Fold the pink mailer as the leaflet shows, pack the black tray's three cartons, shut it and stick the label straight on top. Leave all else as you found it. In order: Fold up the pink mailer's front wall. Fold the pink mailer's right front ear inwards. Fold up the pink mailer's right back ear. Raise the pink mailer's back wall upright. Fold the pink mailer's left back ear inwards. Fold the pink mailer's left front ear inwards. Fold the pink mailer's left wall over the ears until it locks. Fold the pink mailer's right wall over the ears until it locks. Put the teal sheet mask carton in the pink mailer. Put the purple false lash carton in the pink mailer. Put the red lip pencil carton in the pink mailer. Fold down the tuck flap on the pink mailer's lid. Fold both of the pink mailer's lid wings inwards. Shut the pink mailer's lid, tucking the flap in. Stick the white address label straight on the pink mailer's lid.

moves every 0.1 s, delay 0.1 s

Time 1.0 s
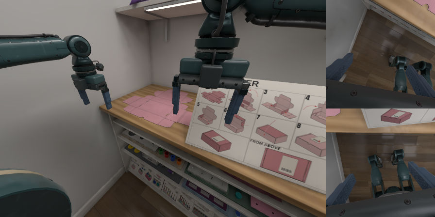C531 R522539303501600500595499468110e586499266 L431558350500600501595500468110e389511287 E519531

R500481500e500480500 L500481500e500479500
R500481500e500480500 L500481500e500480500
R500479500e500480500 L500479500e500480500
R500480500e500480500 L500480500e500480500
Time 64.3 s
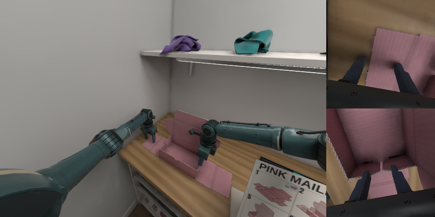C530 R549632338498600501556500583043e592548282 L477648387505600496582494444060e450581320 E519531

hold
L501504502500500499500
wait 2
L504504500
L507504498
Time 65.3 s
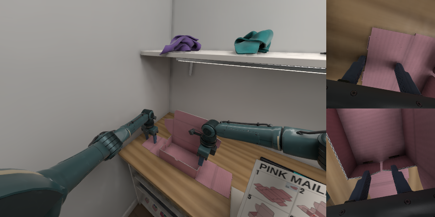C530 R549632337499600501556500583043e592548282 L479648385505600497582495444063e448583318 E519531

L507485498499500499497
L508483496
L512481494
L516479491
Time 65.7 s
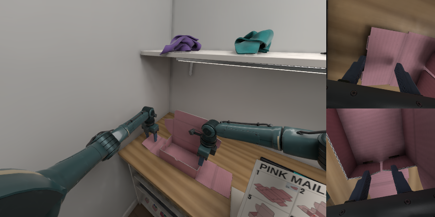C531 R549632337499600501556500583043e592548282 L480642385505600498583495444061e446583318 E519531

L522480487
L526484485
L529491482e503504498
L530498481
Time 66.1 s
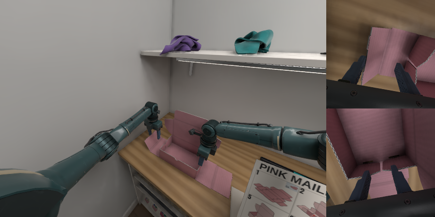C530 R549632338499600501556500583043e592548282 L488632380504600498583495444061e446584318 E519531

L530506482
L528512483
L524517486
L519519489
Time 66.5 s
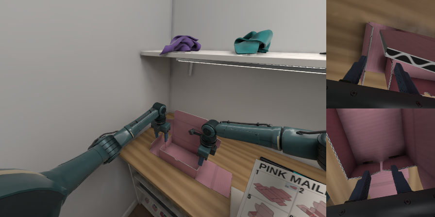C530 R549632338498600501556500583043e592548282 L500632372505600497583494444059e450587316 E519531

L511514495
L502505500
L489493509
L476485518
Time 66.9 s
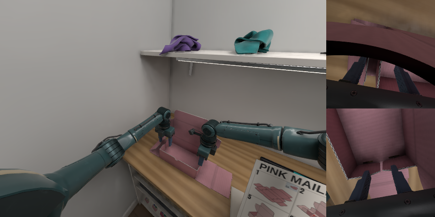C531 R549631337498600501556500583043e592548282 L503635369506600497582494444059e450588316 E519531

L468486524
L466493526500500500503
L466505525
L470516522
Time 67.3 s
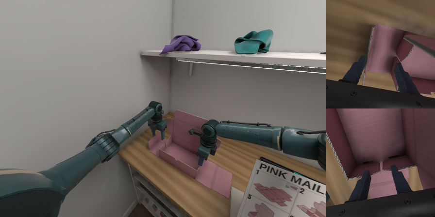C531 R549632337499600501556500583043e592548282 L491630378506600497582493444063e446584318 E519531

L487524510499500499500
L508527497499500499503
L521529488499500499500
L525527485499500498500
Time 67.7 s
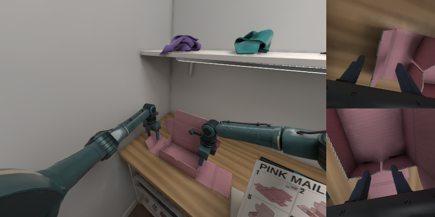C531 R549632337499600501556500583043e592548282 L486640381507600495582492444065e447585317 E519531

L520521488
L513515493
L506508498
hold
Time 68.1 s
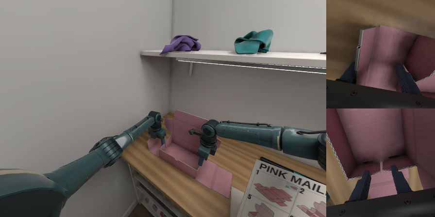C531 R549632337499600501556500583043e592548282 L493648376509599495582490444066e449589315 E519531

hold
L504502498
L507501496
L506495497500500498500
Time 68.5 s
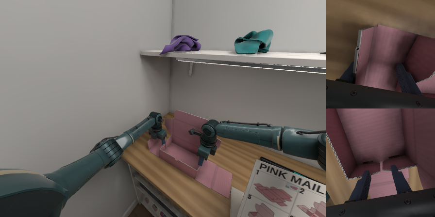C531 R549632337499600501556500583043e592548282 L494648376509600495582490444066e449589315 E519531

L505488498500500496496
L506482498499500492500
L507480498498499489500
L509480496497499485500e485502498
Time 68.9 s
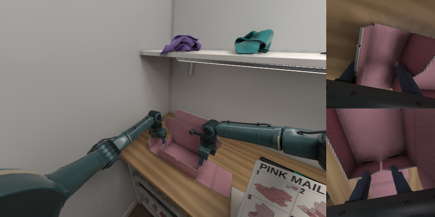C531 R549631337499600501556500583043e592548282 L495643375514599496582486444067e446590314 E519531

L512480494496499483510
R501512499 L516481492495498482507
L518482491495498482524
L517483491495498483500
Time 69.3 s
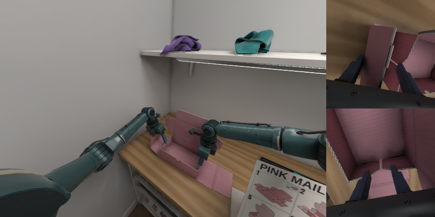C531 R549632338499600501556500583041e592548282 L498635373536593492578466447074e441592313 E519531

L516485491494498483516
L514486492493498483500
L511488494492498484504
L509489495492498484500
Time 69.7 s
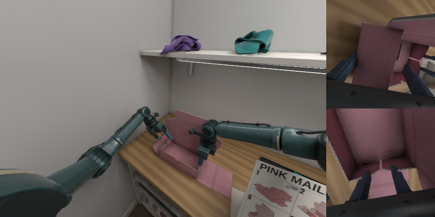C531 R549632338498600502556500583041e592548282 L505627368561578486566440454100e439596309 E519531

L508491495492498484500
L507493496493497484500
L506494496494495485497
L505496496494495486500
